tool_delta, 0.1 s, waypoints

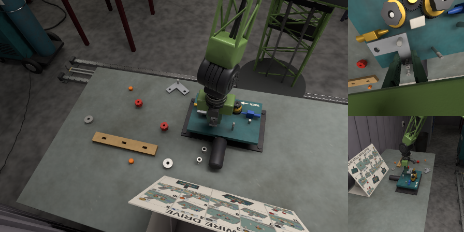R 72 719 429, 0 100 0, 96 0 -28, 25. Base. Camera 1648, -8 84 54, 100 10 0

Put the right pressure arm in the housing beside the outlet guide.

R500500511500500499488 B500500500
